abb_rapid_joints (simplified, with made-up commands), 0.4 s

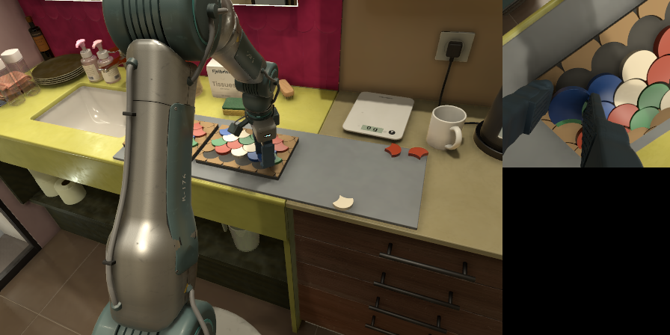R joints -8 30 106 10 34 51, 596 101 881, 16 12 -98, 76 62 20, 37. Torso joints 109. Base. Camera -75 -242 1500, 65 37 -67, 40 -91 -12
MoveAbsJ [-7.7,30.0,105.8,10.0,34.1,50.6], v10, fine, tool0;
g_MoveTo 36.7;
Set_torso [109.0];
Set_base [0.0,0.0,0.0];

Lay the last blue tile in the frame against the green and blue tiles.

MoveAbsJ [-9.7,30.1,107.4,9.2,32.0,57.6], v50, fine, tool0;
g_MoveTo 30.8;
Set_base [0.1,0.0,0.0];
